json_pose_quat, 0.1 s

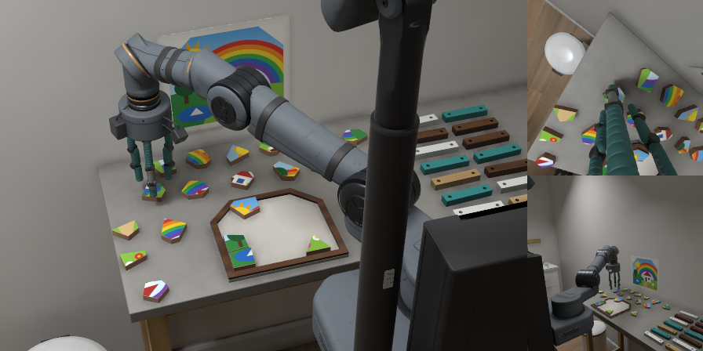R 620 376 823, 2 2 -100, 98 -19 2, 53. Base. Camera -728 487 1947, 74 -19 -64, -27 -96 -2
{"arm": {"position": [0.620, 0.376, 0.823], "rotation": [0.000, -0.773, -0.635, -0.012], "gripper": 0.053}, "base": [0.000, 0.000, 0.000]}

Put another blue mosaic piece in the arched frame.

{"arm": {"position": [0.620, 0.377, 0.824], "rotation": [0.000, -0.772, -0.636, -0.014]}}
